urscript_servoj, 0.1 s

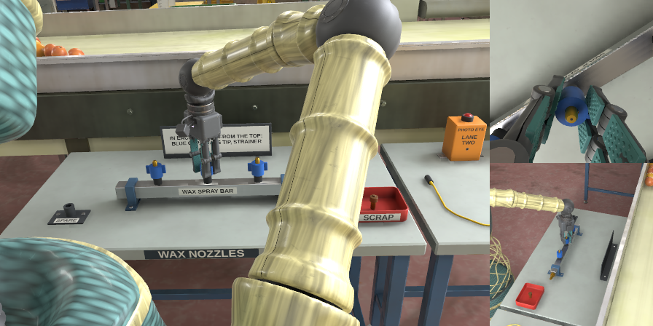R joints 127 12 50 87 -48 -68 92, 790 42 102, 0 0 -100, 63 77 0, 28. Torso joints 451. Camera -160 -287 623, 86 21 -46, 21 -98 -5
servoj([2.2241, 0.2079, 0.8706, 1.5100, -0.8372, -1.1821, 1.6001])
rq_move(191)
set_torso([0.451])

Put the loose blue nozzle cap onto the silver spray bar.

servoj([2.2458, 0.1870, 0.8324, 1.5073, -0.7900, -1.1654, 1.8069])
rq_move(255)
set_torso([0.450])
